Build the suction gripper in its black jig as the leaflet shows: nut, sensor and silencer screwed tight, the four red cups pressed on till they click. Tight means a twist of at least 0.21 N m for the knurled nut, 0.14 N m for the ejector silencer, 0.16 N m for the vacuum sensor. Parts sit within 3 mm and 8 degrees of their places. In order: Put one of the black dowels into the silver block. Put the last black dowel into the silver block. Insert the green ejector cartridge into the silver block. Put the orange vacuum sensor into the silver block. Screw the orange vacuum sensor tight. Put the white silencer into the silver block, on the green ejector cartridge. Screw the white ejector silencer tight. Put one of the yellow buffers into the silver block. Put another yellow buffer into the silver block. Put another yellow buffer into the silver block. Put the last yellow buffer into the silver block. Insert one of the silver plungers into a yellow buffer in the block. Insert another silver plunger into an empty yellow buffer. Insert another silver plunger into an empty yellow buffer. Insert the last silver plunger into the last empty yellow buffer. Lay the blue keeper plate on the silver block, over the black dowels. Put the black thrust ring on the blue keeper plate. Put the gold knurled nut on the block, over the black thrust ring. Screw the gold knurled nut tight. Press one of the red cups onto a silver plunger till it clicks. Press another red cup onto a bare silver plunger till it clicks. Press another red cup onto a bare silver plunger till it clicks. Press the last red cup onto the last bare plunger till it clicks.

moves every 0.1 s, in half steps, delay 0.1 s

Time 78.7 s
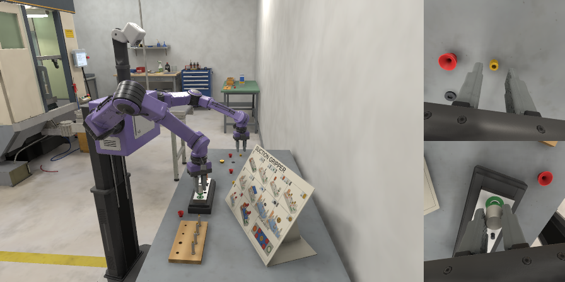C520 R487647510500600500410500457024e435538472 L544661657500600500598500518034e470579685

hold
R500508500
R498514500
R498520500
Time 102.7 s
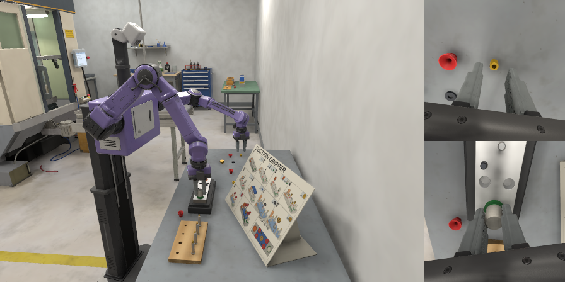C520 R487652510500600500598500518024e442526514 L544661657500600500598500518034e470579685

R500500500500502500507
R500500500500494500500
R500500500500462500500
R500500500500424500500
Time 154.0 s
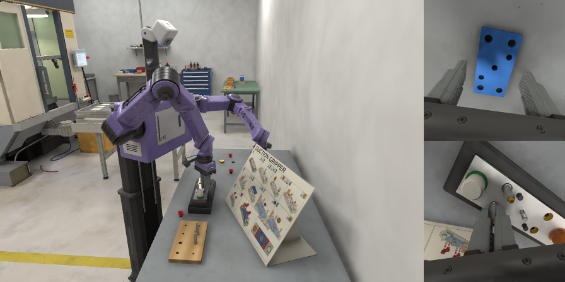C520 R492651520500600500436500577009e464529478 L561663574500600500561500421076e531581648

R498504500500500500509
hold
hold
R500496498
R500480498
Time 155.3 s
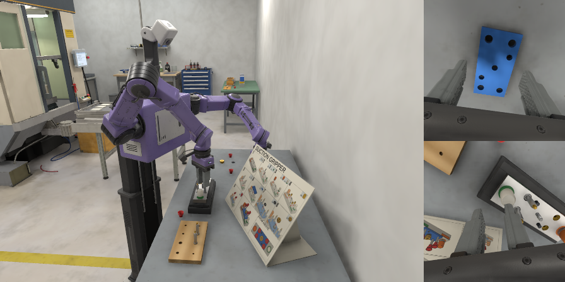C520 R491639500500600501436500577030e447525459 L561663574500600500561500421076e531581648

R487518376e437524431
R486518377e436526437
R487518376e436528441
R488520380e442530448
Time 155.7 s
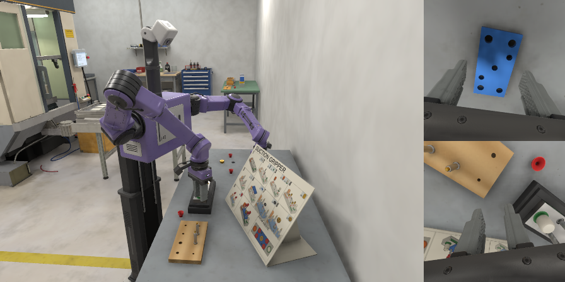C520 R488642479500600501436499577030e435530447 L561663574500600499561500421076e531581648

R490522390e451532457
R492528418
R495530450
R499524478
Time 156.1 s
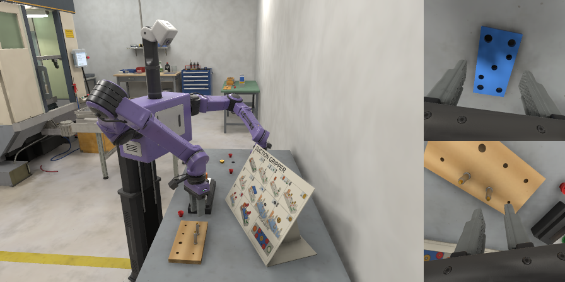C520 R487646463500600501436499577030e429535441 L561663574500600500561500421076e531581648

hold
hold
hold
hold
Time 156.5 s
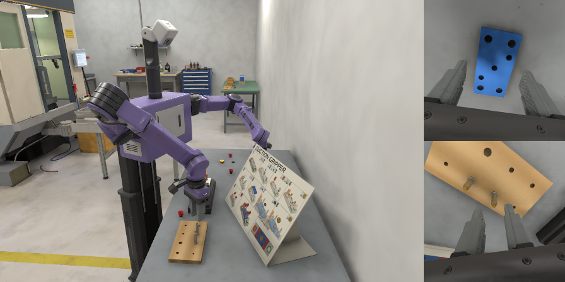C520 R487648462500600500436500577030e430535441 L561663574500600499561500421076e531581648

R500516500
R502534502
R500548502
R502548500
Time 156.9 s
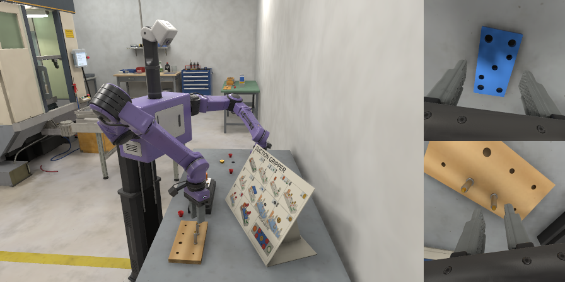C520 R487652462500600500436500577030e433537441 L561663574500600500561500421076e531581648

R500544500
R500540500e521524495
R498528500
hold
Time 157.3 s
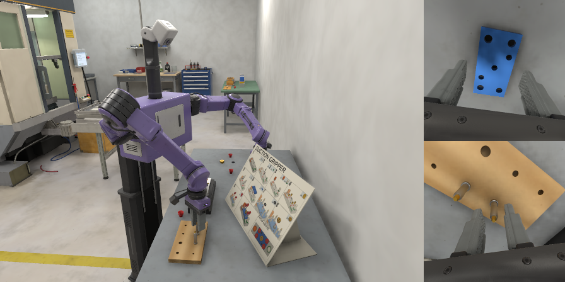C520 R487660462500600500436500577030e437541440 L561663574500600500561500421076e531581648

hold
R500498500500500500470
hold
hold
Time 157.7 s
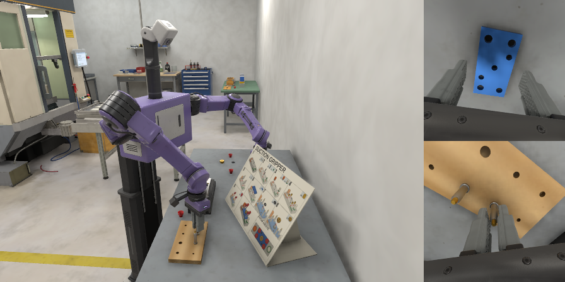C520 R487660462500600500436500577009e437541440 L561663574500600500561500421076e531581648

R500500500
hold
R500492500
R500478500
R500456500
R500434502
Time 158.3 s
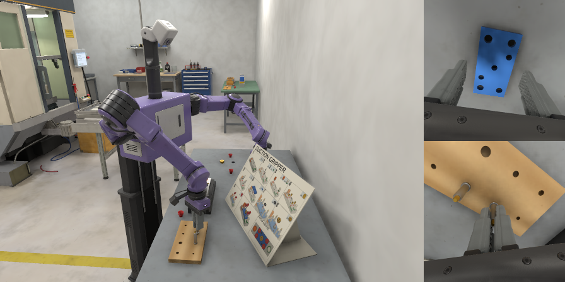C520 R487657462500600500436500577009e435539440 L561663574500600500561500421076e531581648

R499410506e448460506
R498396516500498500500e443456511
R500396538500496500500e452454519
R499408563500492502500
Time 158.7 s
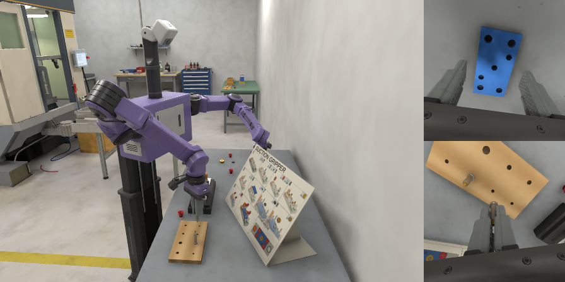C520 R487640465501600500436501577009e426532442 L561663574500600500561500421076e531581648

R498432593500490502500
R499456615500488502500
R497478630500488500500e552464551
R498492634502488500500e565472555
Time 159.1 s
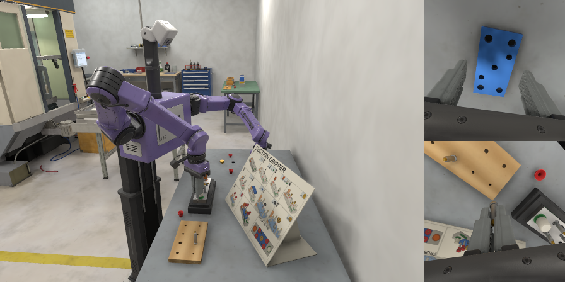C520 R487630483500600499431501572009e430524451 L561663574500600500561500421076e531581648

R496498636502488500500e570478560
R496502638502488502500e573480570
R497502640502488500500e572484576
R497502640502486500500
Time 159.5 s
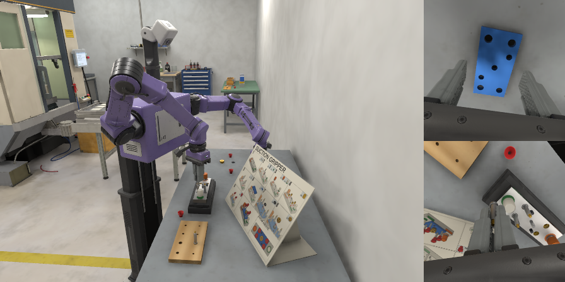C520 R487630507500600499426501567009e442519463 L561663574500600500561500421076e531581648

R496502638502486500500
R496508636502486500500
R499522626504488499500
R499540611504490499500
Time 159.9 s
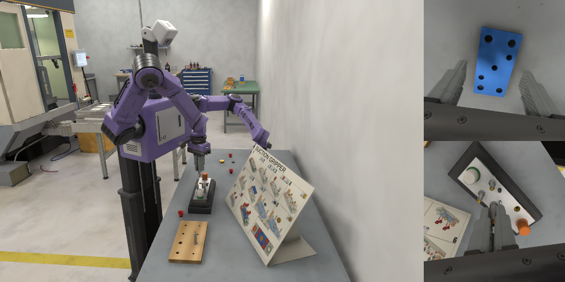C520 R486631530500600498420501560009e454518480 L561663574500600500561500421076e531581648

R498556583e560530574
R498564555502496500500
R498556529
R500540512502498500500
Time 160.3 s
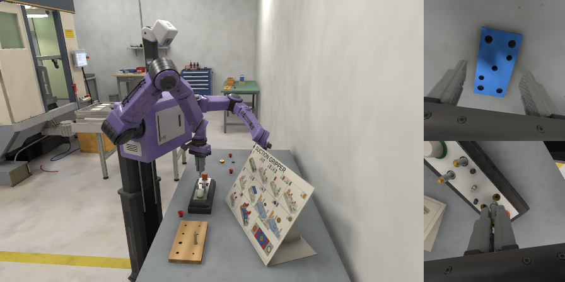C520 R486641542500600499419500558009e463523492 L561663574500600500561500421076e531581648

R498522502
hold
hold
hold
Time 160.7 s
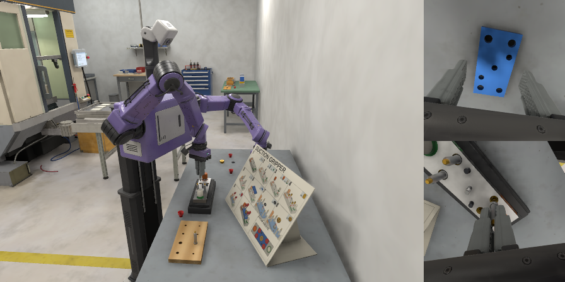C520 R486644542500600500418500558009e464525493 L561663574500600500561500421076e531581648

R500506500
R500514500
R500518500
R500518500
R500516500
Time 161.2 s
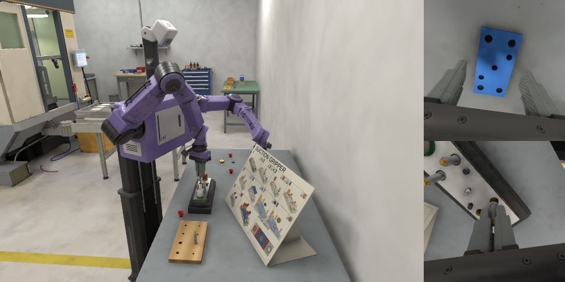C520 R486647542500600500418500558009e466526495 L561663574500600500561500421076e531581648

R498518500
R500516500
R498516500
hold
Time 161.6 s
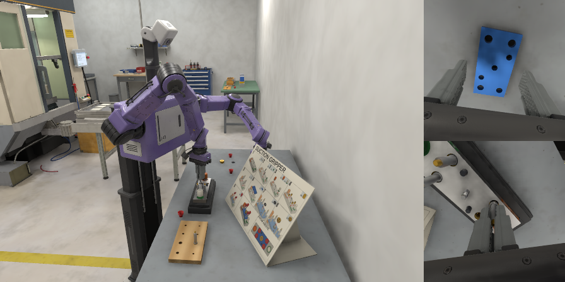C520 R486650542500600500418500558009e467527496 L561663574500600500561500421076e531581648

hold
R500500500
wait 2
R500502498
R500504498500500500510
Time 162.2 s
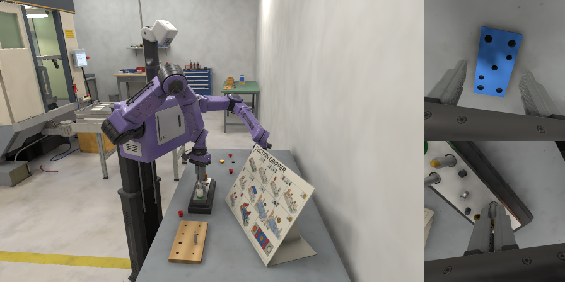C520 R486651542500600500418500558009e467527497 L561663574500600500561500421076e531581648

R500504498500500500509
R500502500
hold
hold
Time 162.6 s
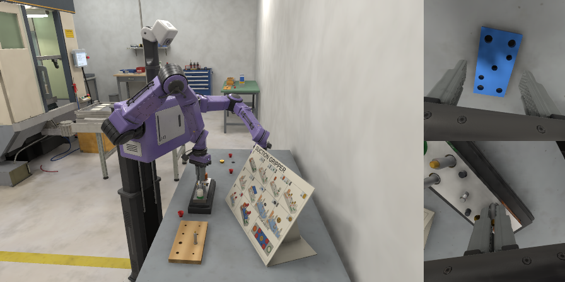C520 R486651542500600500418500558009e467528497 L561663574500600500561500421076e531581648

hold
R500496500
R500476500
R499452496500500500512
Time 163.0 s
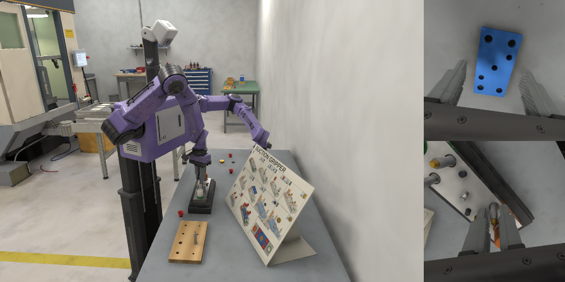C520 R486650542500600500418500558018e467527497 L561663574500600499561500421076e531581648

R499428480500502500500
R499420454500504500500e452464422
R500444417500506500500e450474408
R499478387500508500500e453488404
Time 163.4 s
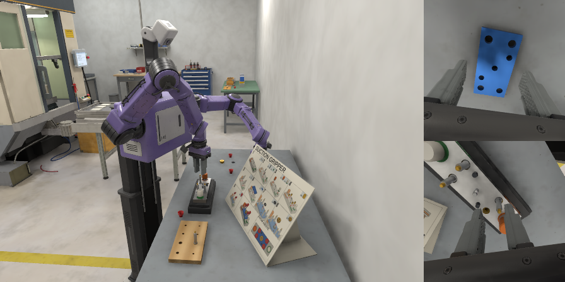C520 R486638535501600500419500559030e459521485 L561663574500600499561500421076e531581648

R500504366498510502500e454498408
R499512361498512502500e452504410
R499512361498512500500e446508413
R497514361500512500500
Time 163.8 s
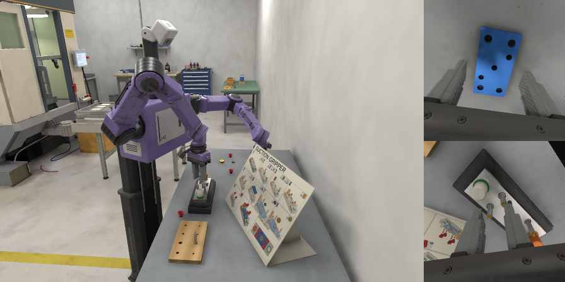C520 R486639512500600500423500564030e450521468 L561663574500600499561500421076e531581648

R499512361500512500500
R499514361498512500500
R499512361498512500500
R499512361498512500500e436528435
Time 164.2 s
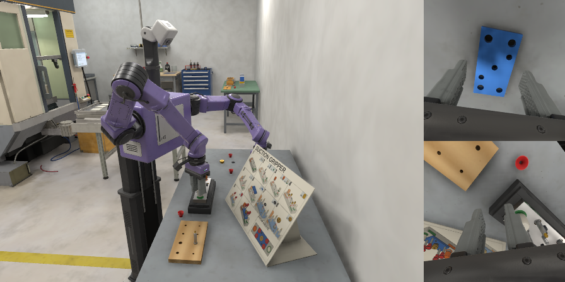C520 R486641487500600501428500570030e439524454 L561663574500600499561500421076e531581648

R499512361498512500500e434534437
R499514359498512500500e439536444
R500516363498510500500e448536453
R499518373498510500500e458534462
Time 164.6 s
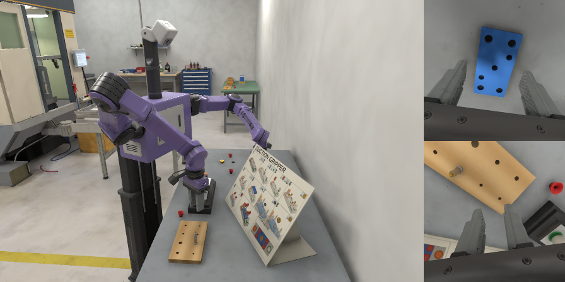C520 R486643463500600501433499574030e427531443 L561663574500600499561500421076e531581648

R498526403496508501500e480532473
R499530437
R499524470
hold
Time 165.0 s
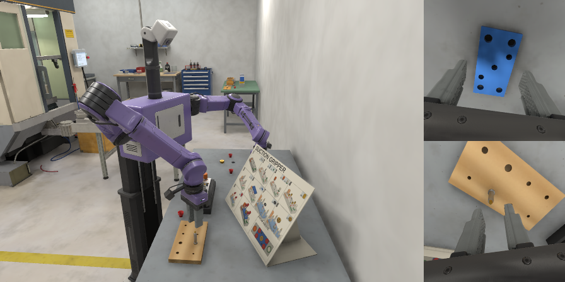C520 R486647450500600500436500577030e425536439 L561663574500600500561500421076e531581648

hold
hold
R500516500
R502534500
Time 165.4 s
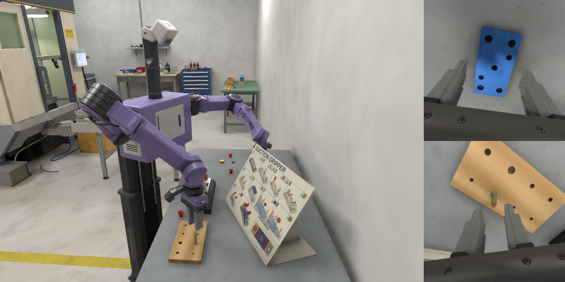C520 R486648450500600500436500577030e425536439 L561663574500600499561500421076e531581648

R502548500
R500548500
R500546500
R498540500
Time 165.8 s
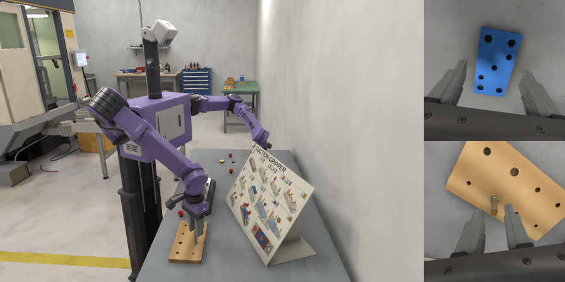C520 R486657450500600500436500577030e431539439 L561663574500600500561500421076e531581648

R498526500
R500512500
hold
R500500500500500500470
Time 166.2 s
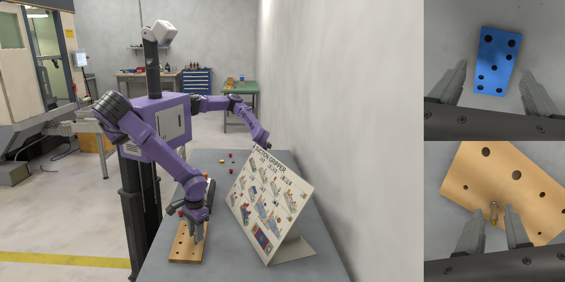C520 R486660450500600500436500577030e433541439 L561663574500600500561500421076e531581648

hold
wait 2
R500498500
R500490500
R500480500
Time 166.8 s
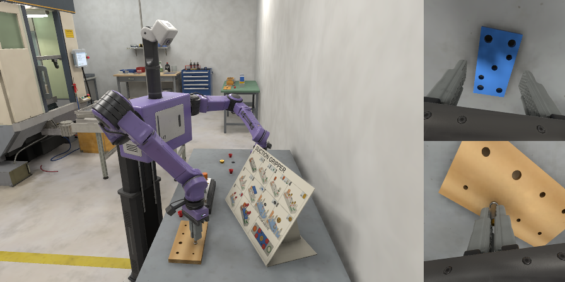C520 R486660450500600500436500577009e433541439 L561663574500600500561500421076e531581648

R500458500e472484500
R501440504e462476502
R510424515500492500500
R520422527500484502500
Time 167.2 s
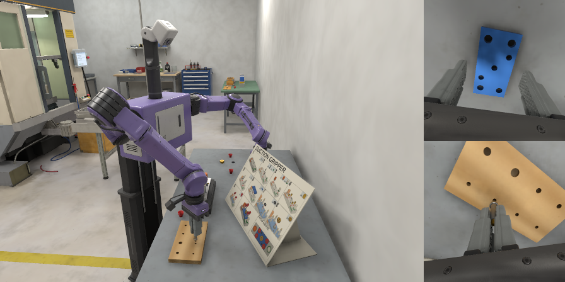C520 R486652450500600500436501577009e427537439 L561663574500600500561500421076e531581648

R535434547500472502500
R547452560500464502500
R555472571502458500500
R558486574502456500500e555506516
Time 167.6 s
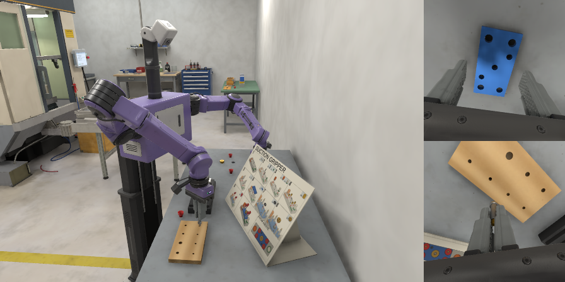C520 R493641458500600499423500564009e431533443 L561663574500600500561500421076e531581648

R556496575502454500500e559512517
R556498575500454498500e562514521
R552500575500454498500
R548500578502456498500
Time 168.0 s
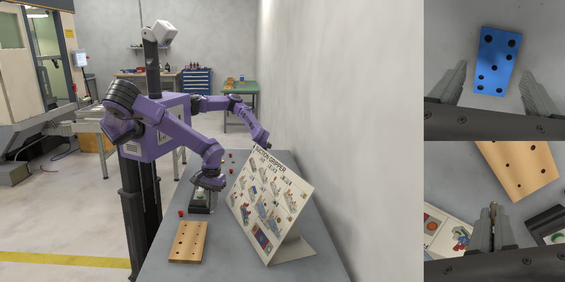C520 R503640471499600499409500540009e442535447 L561663574500600500561500421076e531581648

R542500577502456500500
R534500576502456500500
R525500575500454500500
R518500578500454498500e540512522
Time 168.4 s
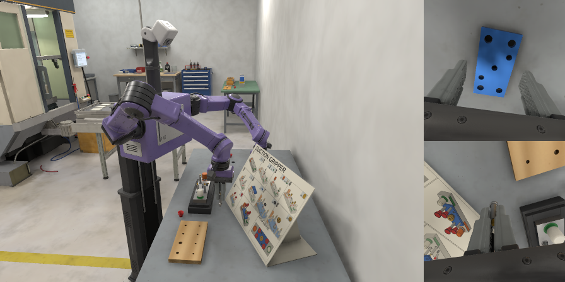C520 R510640485499600500401499514009e452537452 L561663574500600500561500421076e531581648

R510498579500454498500
R502500579502456500500
R493500578502456500500
R488500579502456500500
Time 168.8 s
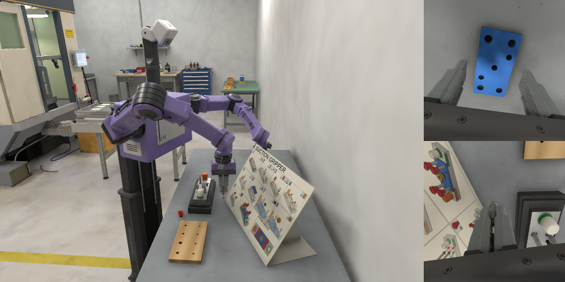C520 R511640499500600500401500486009e458538456 L561663574500600500561500421076e531581648

R480498582500454500500
R472500581500454500500
R464500582500454500500e522504527
R460500583502456500500
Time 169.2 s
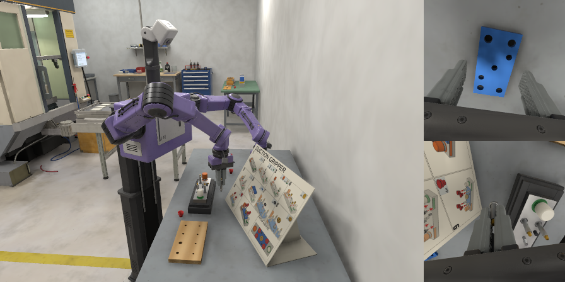C520 R508640513500600499409500459009e462538462 L561663574500600500561500421076e531581648

R456500582502456500500
R456500582500456500500
R455502580500456500500
R455504578500456500500e526506539
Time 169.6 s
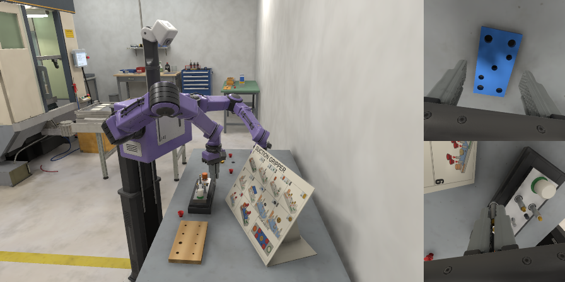C520 R500640528500600500423500436009e467538469 L561663574500600500561500421076e531581648

R462510568502462500500e525514533
R470516553502470500500e525518529
R481518533500482500500
R489518518500490500500
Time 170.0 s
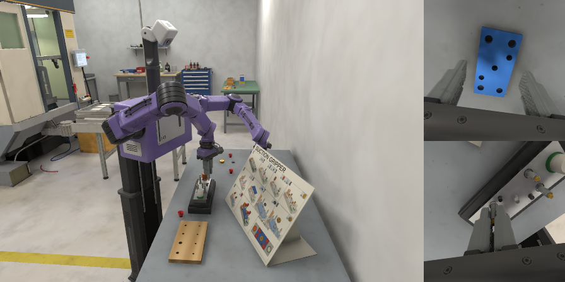C520 R494642539500600500440500420009e471541474 L561663574500600499561500421076e531581648

R495512509
hold
hold
hold
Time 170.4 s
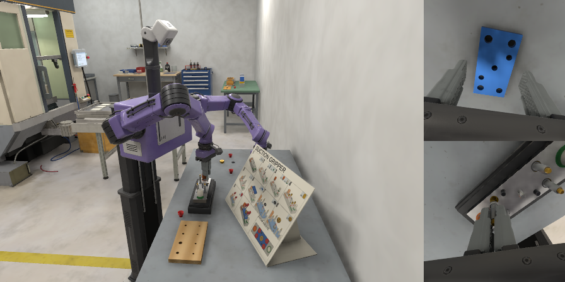C520 R493644541500600500442500419009e472542475 L561663574500600500561500421076e531581648

R498506500
R498514500
R498518500
R500518498
R500516498
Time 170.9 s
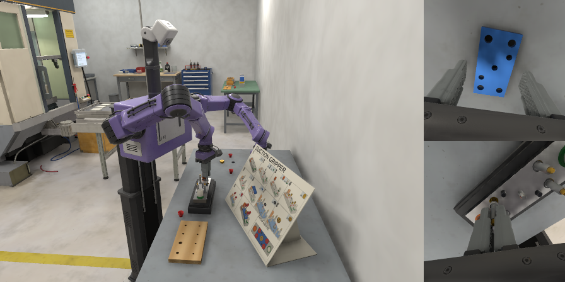C520 R493647541500600500442500419009e473543476 L561663574500600499561500421076e531581648

R500516500
R500516500
R500516500
R500512500
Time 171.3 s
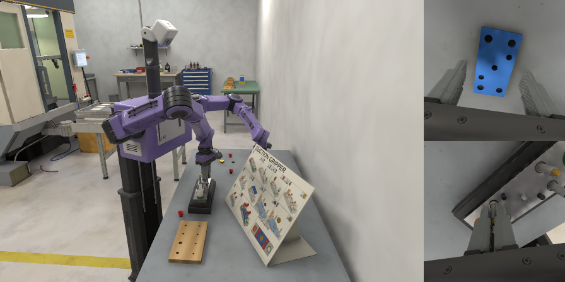C520 R493650541500600500442500419009e474544477 L561663574500600500561500421076e531581648

hold
hold
hold
L500514498
L500528498
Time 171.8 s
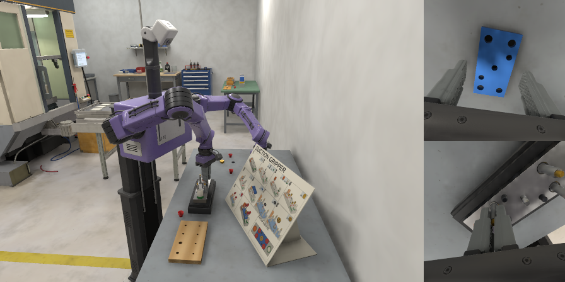C520 R493651541500600500442500419009e474545477 L561663574500600499561500421076e532581648

R500500500 L500536498
R500502500 L498534500502502500500
L498522500
hold
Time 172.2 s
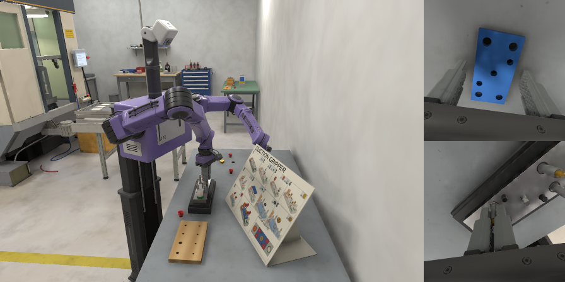C520 R493651541500600500442500419009e474545478 L561669574500600500561500421076e533582646

hold
R500500500500500500510 L500500500498500500467
R500500500500500500509
hold
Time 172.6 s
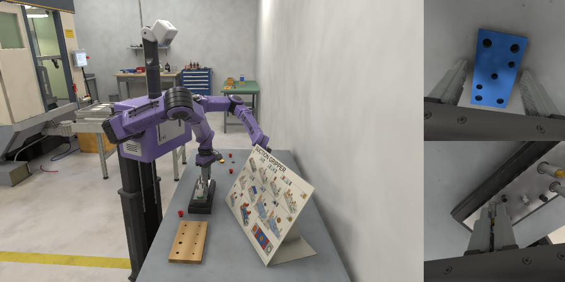C520 R493651541500600500442500419018e474545478 L561670574500600500561500420056e532582646

hold
L500498500
R500488500 L500486498500500500500
R500472498 L500470498
R499448490e478476473 L491442497500496500500
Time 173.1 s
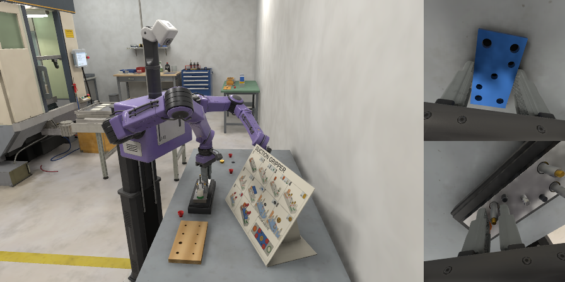C520 R493649541500600500442500419018e473544477 L561668574500600500561500420056e532582647

R494434477 L479420495500494500500
R493430451 L454412487500486500500
R489442425 L428416480502480500500e490482516
R487462399 L403436472502472502500e495488509
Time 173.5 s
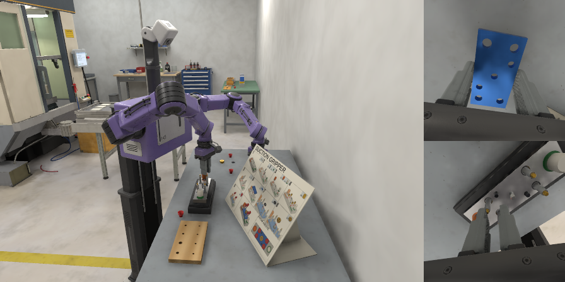C520 R492638534501600500442500419018e466538468 L554654572501600499566499425056e530578650

R484480381 L386452467502466502500e502496498
R483490371 L376466458500462502500e513492482
R482494367 L375474450500460500500e525496464
R482496369 L379476437500458500500
